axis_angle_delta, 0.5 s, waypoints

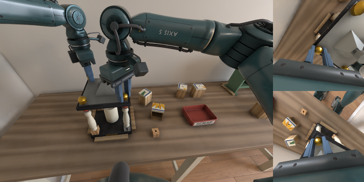R 394 -3 214, 0 0 -100, -69 72 0, 25. L 530 134 215, 0 0 -100, -89 -46 0, 25. Base. Head -7 39. Camera 115 -11 458, 77 -9 -63, -12 -99 0

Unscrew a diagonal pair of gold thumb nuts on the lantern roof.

right position: -0.1 0.0 0.2; rotation: 0.00 0.00 -1.00 67.6; gripper: 4.0
left position: 0.1 0.0 0.0; rotation: 0.00 0.00 -1.00 67.6; gripper: 4.0
base: 0.0 0.0 0.0
head: 0.1 0.0
